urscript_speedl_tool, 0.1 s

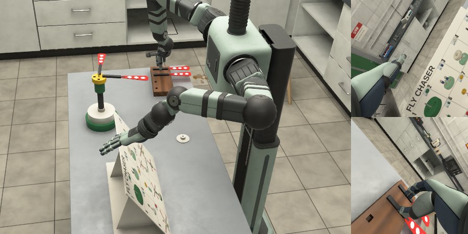R -31 1213 1970, 1 100 -1, -17 1 99, 30, tips 13 18 105, 20 61 106, 5 60 105, -8 33 55. L -100 972 1058, 0 100 -1, 100 0 -6, 25, tips 47 -87 62, 23 -120 82, 3 -129 85, -15 -122 82. Base. Camera 1292, 2 61 79, 100 -4 0

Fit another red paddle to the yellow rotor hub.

speedl(in_tool([-0.001, 0.000, 0.022, 0.00, 0.00, 0.00]), a=5) # right
rq_move(160) # right
set_thumb([0.000, 0.000, 0.000]) # right
set_index([0.000, 0.000, 0.000]) # right
set_middle([0.000, 0.000, 0.000]) # right
set_ring([0.000, 0.000, 0.000]) # right
speedl(in_tool([0.000, 0.000, 0.000, 0.00, 0.00, 0.00]), a=5) # left
rq_move(177) # left
set_thumb([0.000, 0.000, 0.000]) # left
set_index([0.000, 0.000, 0.000]) # left
set_middle([0.000, 0.000, 0.000]) # left
set_ring([0.000, 0.000, 0.000]) # left
set_base([0.000, 0.000, 0.00])
